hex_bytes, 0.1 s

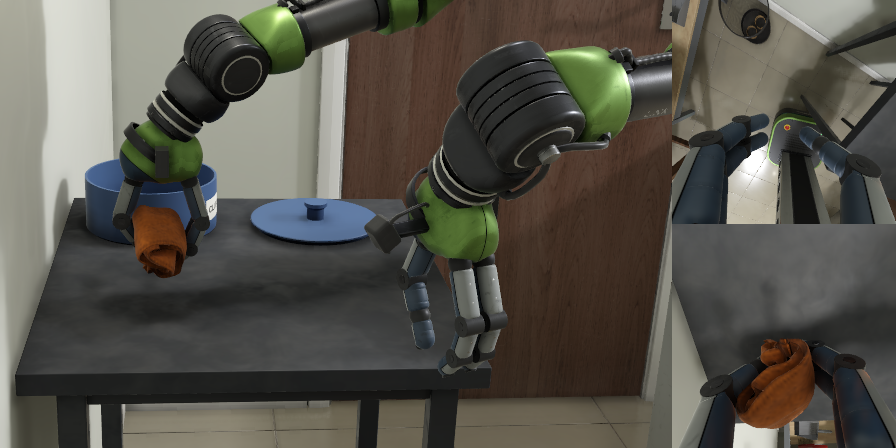R -179 464 1199, 0 100 0, 99 0 16, 10, tips 0 -13 144, 12 14 146, -12 14 145. L 108 412 868, 0 100 0, -50 0 87, 33, tips 0 26 145, 12 -24 146, -12 -24 147. Base. Camera 523, 1 33 94, 100 -4 0

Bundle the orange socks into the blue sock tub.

8997F574B8047FC857FFF800800800800800800800800800800800800800800800BBF800800800800800800800800800800800800
